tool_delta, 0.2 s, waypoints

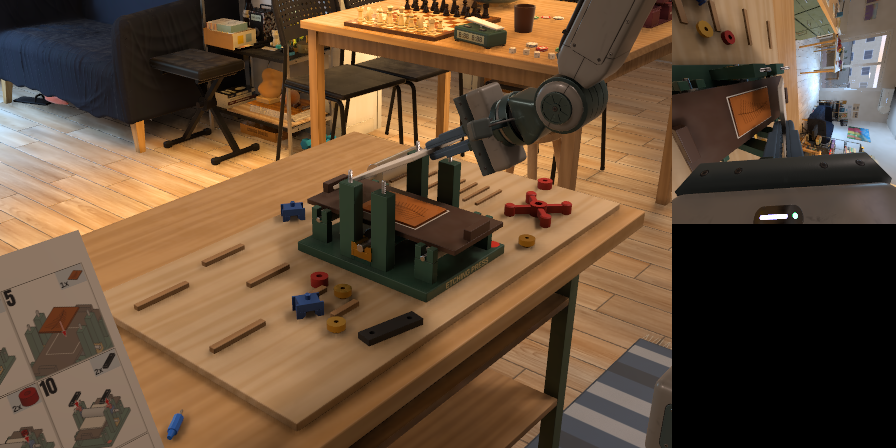R 138 417 1141, -65 49 59, -36 -87 33, 5. Base. Camera 615, -1 42 91, 100 2 0

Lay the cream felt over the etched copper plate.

R500485508500500500499 B500500500
